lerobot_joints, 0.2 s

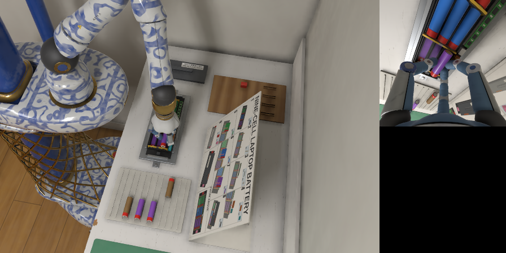R joints -28 42 -42 132 63 29 -65, 390 -59 41, 0 -2 -100, 100 -1 0, 14, tips 0 -20 146, 10 9 143, -9 9 144. Torso joints 573. Base. Camera 566 -728 1213, -8 53 -85, 99 17 2
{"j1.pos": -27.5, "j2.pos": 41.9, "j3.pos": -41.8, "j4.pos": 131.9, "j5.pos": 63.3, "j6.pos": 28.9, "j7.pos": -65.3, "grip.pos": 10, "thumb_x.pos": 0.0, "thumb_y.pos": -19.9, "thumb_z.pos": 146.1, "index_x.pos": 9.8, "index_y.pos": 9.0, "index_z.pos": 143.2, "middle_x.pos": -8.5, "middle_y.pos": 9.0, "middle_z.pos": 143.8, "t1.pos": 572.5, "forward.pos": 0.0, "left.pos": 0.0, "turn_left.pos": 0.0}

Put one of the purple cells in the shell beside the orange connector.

{"j1.pos": -26.9, "j2.pos": 42.2, "j3.pos": -41.1, "j4.pos": 131.9, "j5.pos": 64.0, "j6.pos": 28.5, "j7.pos": -65.9, "grip.pos": 0, "thumb_x.pos": 0.0, "thumb_y.pos": -9.9, "thumb_z.pos": 141.9, "index_x.pos": 6.9, "index_y.pos": 3.9, "index_z.pos": 140.9, "middle_x.pos": -4.9, "middle_y.pos": 2.7, "middle_z.pos": 141.0, "t1.pos": 572.5, "forward.pos": 0.1, "left.pos": 0.0, "turn_left.pos": 0.0}
